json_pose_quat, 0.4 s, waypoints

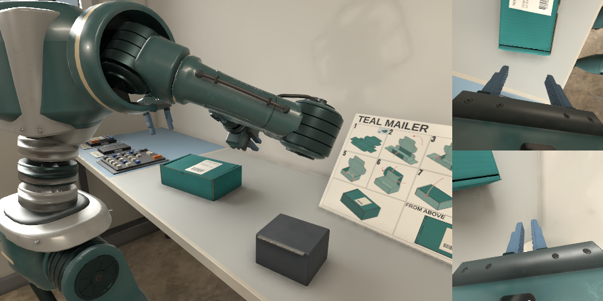R 475 -212 178, 77 -1 -64, 64 0 77, 15. L 446 172 185, 0 -30 -95, -99 11 -3, 71. Base. Camera -274 -650 422, 77 57 -29, 59 -81 -2
{"right": {"position": [0.475, -0.212, 0.178], "rotation": [0.302, 0.642, 0.639, 0.296], "gripper": 0.015}, "left": {"position": [0.446, 0.172, 0.185], "rotation": [0.101, 0.657, -0.739, 0.113], "gripper": 0.071}, "base": [0.000, 0.000, 0.000]}

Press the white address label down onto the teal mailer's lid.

{"right": {"position": [0.475, -0.211, 0.178], "rotation": [0.303, 0.641, 0.639, 0.298]}, "left": {"position": [0.448, 0.204, 0.191], "rotation": [0.118, 0.696, -0.697, 0.128]}}
